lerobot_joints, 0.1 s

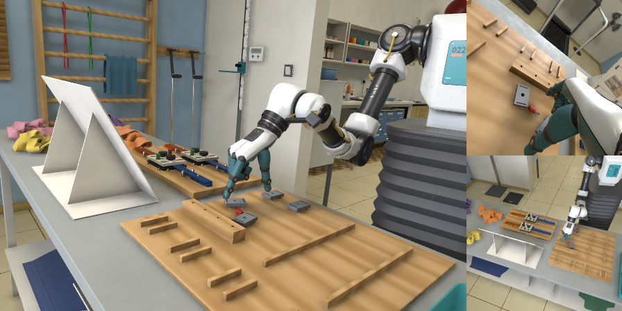R joints 26 6 96 -5 -83 15, 559 -297 63, 0 -1 -100, 96 -28 0, 68, tips 15 -11 123, 15 101 125, 6 43 74, -10 40 66, -21 39 59. Torso joints 332. Base. Camera 1136 125 315, -75 -61 -24, -64 76 7
{"j1.pos": 25.6, "j2.pos": 6.0, "j3.pos": 95.7, "j4.pos": -4.7, "j5.pos": -82.8, "j6.pos": 14.6, "grip.pos": 71, "thumb_x.pos": 15.3, "thumb_y.pos": -10.7, "thumb_z.pos": 123.4, "index_x.pos": 14.8, "index_y.pos": 101.2, "index_z.pos": 125.1, "middle_x.pos": 5.8, "middle_y.pos": 43.4, "middle_z.pos": 74.2, "ring_x.pos": -9.6, "ring_y.pos": 40.4, "ring_z.pos": 65.8, "little_x.pos": -21.3, "little_y.pos": 39.3, "little_z.pos": 59.4, "t1.pos": 331.6, "forward.pos": 0.0, "left.pos": 0.0, "turn_left.pos": 0.0}

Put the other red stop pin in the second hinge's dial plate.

{"j1.pos": 27.2, "j2.pos": 2.1, "j3.pos": 91.8, "j4.pos": -14.4, "j5.pos": -81.8, "j6.pos": 11.5, "grip.pos": 52, "thumb_x.pos": 15.3, "thumb_y.pos": 3.3, "thumb_z.pos": 124.4, "index_x.pos": 14.8, "index_y.pos": 89.2, "index_z.pos": 124.1, "middle_x.pos": 5.8, "middle_y.pos": 43.4, "middle_z.pos": 74.1, "ring_x.pos": -9.6, "ring_y.pos": 40.5, "ring_z.pos": 66.0, "little_x.pos": -21.2, "little_y.pos": 39.6, "little_z.pos": 59.1, "t1.pos": 331.6, "forward.pos": -0.1, "left.pos": 0.0, "turn_left.pos": 0.0}
